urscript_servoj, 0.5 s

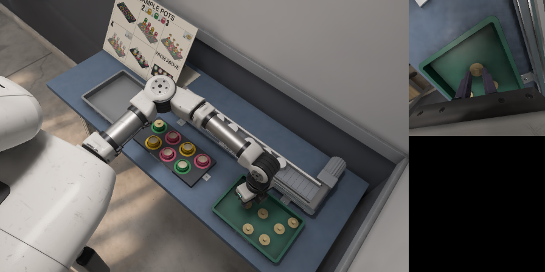R joints 9 101 95 99 79 84 17, 510 -441 37, -1 1 -100, 83 -56 -1, 24. Torso joints 626. Base. Camera 39 -418 1004, 54 18 -82, 42 -91 8
servoj([0.1566, 1.7689, 1.6545, 1.7319, 1.3798, 1.4655, 0.2909])
rq_move(200)
set_torso([0.626])
set_base([0.000, 0.000, 0.0000])

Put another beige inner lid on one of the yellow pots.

servoj([0.1586, 1.7552, 1.6713, 1.7359, 1.3981, 1.4498, 0.2863])
rq_move(255)
